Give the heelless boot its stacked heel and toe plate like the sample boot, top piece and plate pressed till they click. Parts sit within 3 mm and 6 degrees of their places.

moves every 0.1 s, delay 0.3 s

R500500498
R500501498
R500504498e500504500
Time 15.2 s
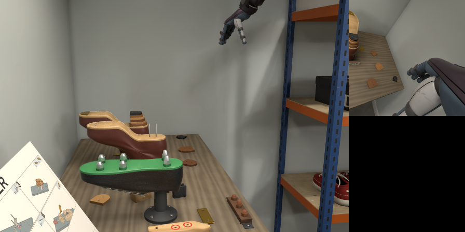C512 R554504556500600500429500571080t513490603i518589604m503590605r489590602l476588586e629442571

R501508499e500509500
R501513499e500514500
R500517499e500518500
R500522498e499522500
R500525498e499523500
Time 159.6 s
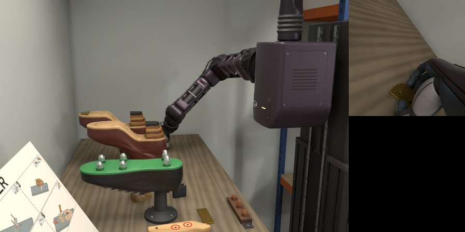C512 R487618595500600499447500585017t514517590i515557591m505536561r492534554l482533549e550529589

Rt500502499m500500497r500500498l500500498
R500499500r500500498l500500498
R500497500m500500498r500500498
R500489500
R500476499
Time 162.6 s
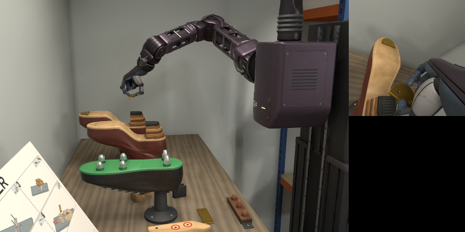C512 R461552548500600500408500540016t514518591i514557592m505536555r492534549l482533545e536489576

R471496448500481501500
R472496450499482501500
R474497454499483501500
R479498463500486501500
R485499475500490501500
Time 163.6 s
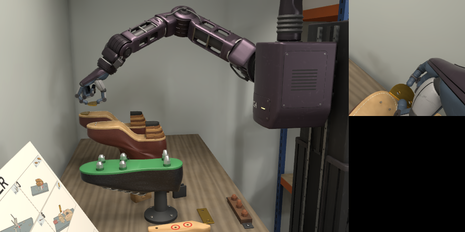C512 R436551504500600500401500484016t514518591i514557592m505536555r492534549l482533545e509486549

hold
R501498500
hold
hold
R502499499
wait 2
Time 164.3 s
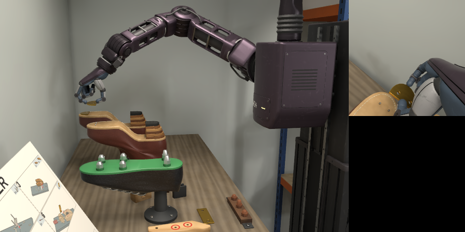C512 R436551504500600500401500485016t514518591i514557592m505536555r492534549l482533545e509486549

R501502499
R501508500499500500500
R501517500498501500500
R500525501497502500500
R500527501497502500500t499502499i501494498m500501499r500501499l500501499
R501525500498501500500
R502518500
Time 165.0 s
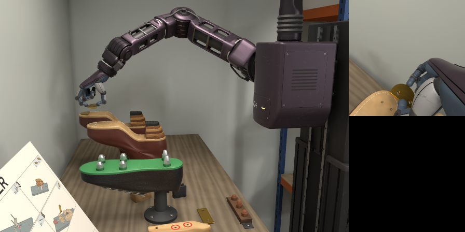C512 R436554505500600498401500485016t514518591i514557592m505536555r492534549l482533545e508487549

R502512499499500500500
R501507499
R501503499
R501501499
hold
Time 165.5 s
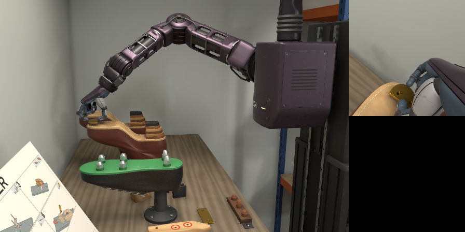C512 R436566505500600495401500487016t514518591i514557592m505537554r492535548l482534544e506492550

hold
hold
R501500500
hold
hold
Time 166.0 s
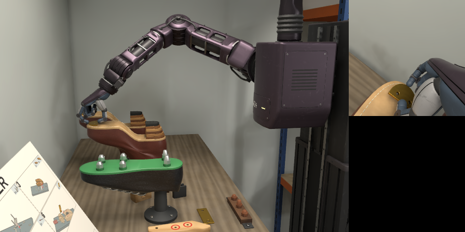C512 R436567505500600494401500487016t514518591i514557592m505537554r492535548l482534544e506493549

R501500499
hold
hold
Rt500501499i501496498r500501500
Ri500499500
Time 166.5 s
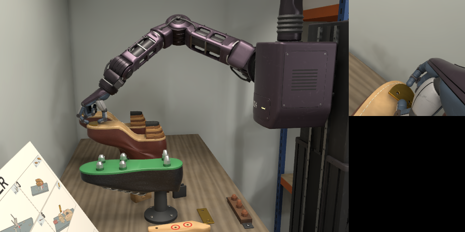C512 R436567505500600494401500487016t514518591i514557592m505537554r492535548l482534544e506493550

Rt500499500i500501500r500499500
Rt499497500i499503500r500499500
Rt499494500i499506500
Rt499496500i499508500m500499504r500500503l500500501
Ri500505499m500500505l500499504
Rt500501499i500502499m500500505l500499504
Rm500500505r500500502
R501495499
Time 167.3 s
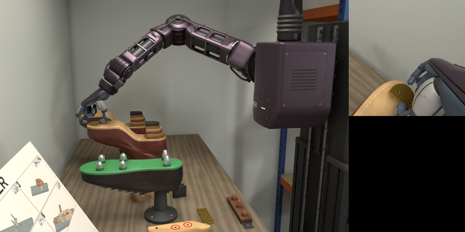C512 R436567505500600494401500487023t513514591i514561592m505537554r492534549l482534544e505493550

R501491499501500500500t501506500i501494500r500500504l500500503
R505492500503500500500t501511500i501488500m500500501
R508496501505500501500
R506499501504500501500t501507500i501495500
Rt500498500i501497499l501500499
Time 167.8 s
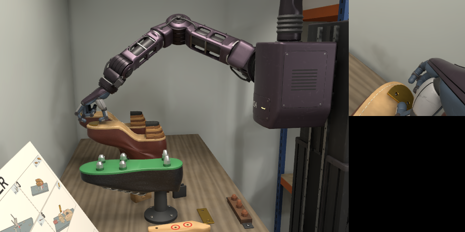C512 R436566505500600495401500487022t513515590i514563591m505537562r492534553l482533548e506492549

Rt501508496i503487493m500500498r500500498l501500498
Rt500499500i500496500m500500501r499500500l501500500
Rt500501501i499498502m500500501l500500501
Rt500500502i499500504r500500501l500500501
Rt500503500i500497501
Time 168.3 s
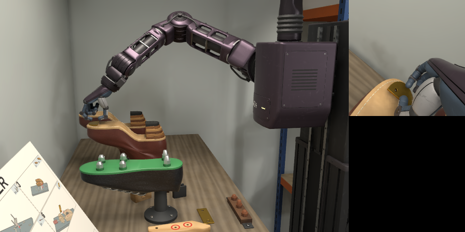C512 R438565506500600500401500487005t514525590i516550590m505537562r492534555l482533550e507491549

Rt500505500i500495500
Rt500505500
Rt500505500
Rt500504500
Rt500504500
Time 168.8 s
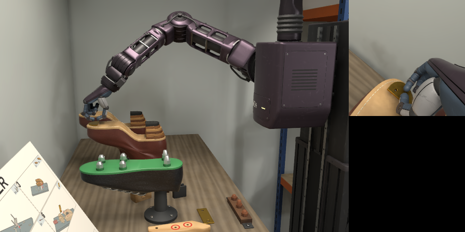C512 R438565506500600500401500487000t515529590i516545592m505537563r492534556l482533550e507491549

R501503499t500504500
R501506499t501502498i501496498m500500498r500500498l500500498
R501508499m500500497
R501508499r500500497l500500498
R502509499t500502499m500500497l500500498
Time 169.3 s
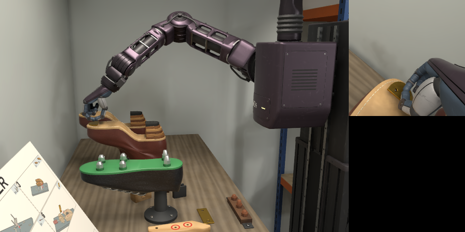C512 R438565506500600499401500487000t514534591i516544592m505537563r492534556l482533550e506491549

R502512499t502514492i503488491r500500498
R502514499501500499500t504524482i505479481m500500498r500500498l500501498
R502515499t507529475i507475474m500500497r500500498
R502516500i507475475r500500498l501501498
R501515500t506528476i507475475m500500497r500500498
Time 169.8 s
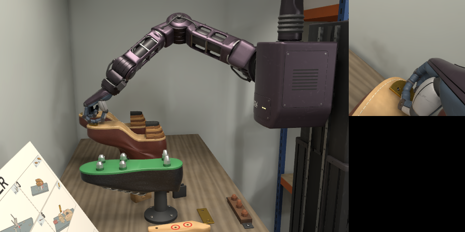C512 R438567506499600499401499487000t515533589i517542590m505537559r492534552l482533547e506492549

R500509500r500500498l500501498
R500502500m500501498
R500496500r499501498
R499491499500500499500t506525475i507474474l500500499
R497491498497500499500t504518483i505479482m500500501r500500501l500500501
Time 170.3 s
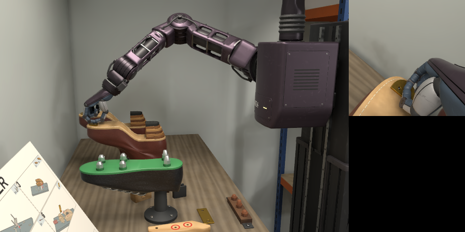C512 R438567505498600499401498487000t514536589i516544590m506537555r492534549l482534544e506492549

R495494497495500499500t502505494i502491494m500499506r500499505
Rt500485500i498513500m500500506l500499504
Rt499478502i497521501m500499506
R501500499t499481502m500500504r500500502
Rt499488501r500500502l500500501
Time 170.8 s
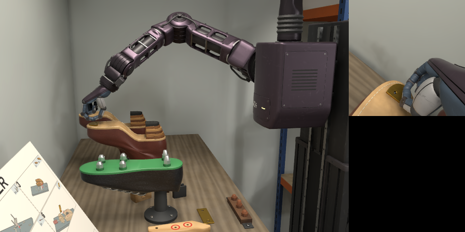C512 R436565505501600496401500487000t514536590i516543591m506537555r492534549l482535544e506492549

Rl500500501
Rr500500502l500500501
Rl500500501
hold
R501502499l501499502
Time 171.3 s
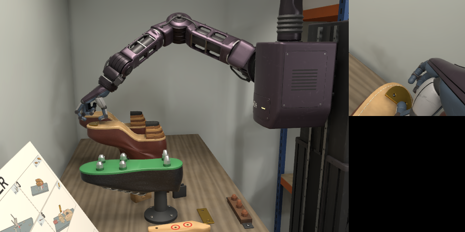C512 R436565505501600495401500487023t513515591i513564592m506537562r492534554l481534548e506492549

R501504499
R501505499l501500501
R501505499l501500500
R501503499
hold
hold
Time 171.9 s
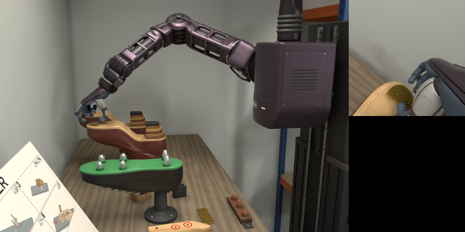C512 R436566505501600495401500487024t513514591i513564592m506537562r492534555l482533550e506492549

Rt501506500i501494500
Rt501512499i501488500
Ri501488500
Rt501503500i501495500
Rt500498498i501497498
Rt500499498m500500498r500500498l500500499
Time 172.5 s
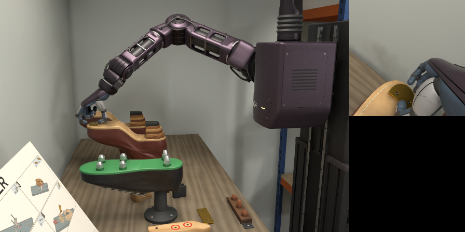C512 R436567505501600495401500487017t514518591i514559592m506537562r492534555l483533550e505493549

Rl500500498
R502498499t500502499i500497499m500500497r500500498
R502497499r500500498l500500498
R501496499r500501498
R501496499
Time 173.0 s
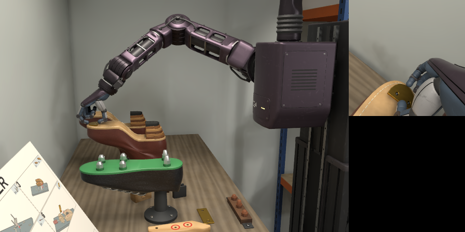C512 R436567505501600495401500487017t514517591i515556591m506537561r492534554l482533549e505493549

hold
Rt500501500i500498500
Rt500504501i500498501m500500504r500499504l500500503
Rt500504501
Rt500505500
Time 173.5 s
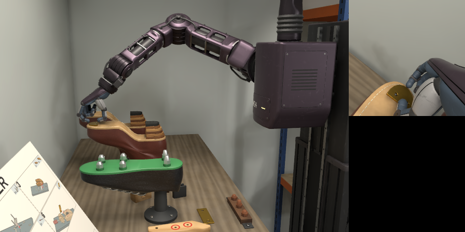C512 R436566505501600495401500487014t514519590i515553591m506537559r492534552l482533547e506492549

Rt500505500
Rt500505500
Rt499491500i498513500
Rt499489500
hold
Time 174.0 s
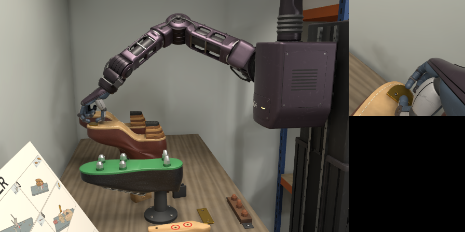C512 R436566505501600495401500487006t514525591i515551592m506537562r492533556l482533550e506492549

Ri500503499
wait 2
R501498500
R501496500
R501490499t500492503i499510505
R502482499t500488509i499517513
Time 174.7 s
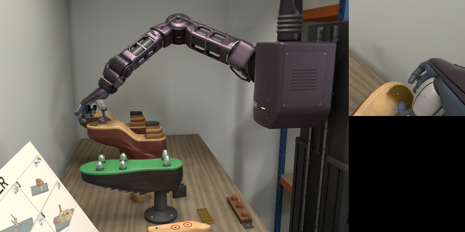C512 R436566505501600495401500487023t513515591i514564591m506537563r492533556l482533550e506492549

R504473498t500484513i500517513
R510466497t500485510
R520465495t500491504i500504501
R532470493501500500500t500495500e520482513
R542476491502500500500e520489518
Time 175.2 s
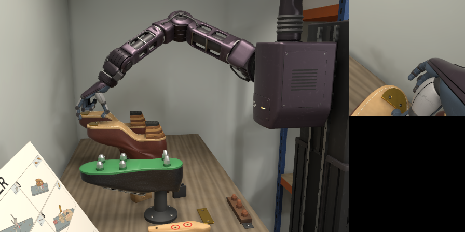C512 R436560505501600495401500487043t513503600i512581604m506537563r492533556l482533550e508489550

R547479490502500500500t499499500e521491518
R548481490502500500500e521489513
R546483490502500500500e521486509
R540486491502500500500e517488506
R529490493
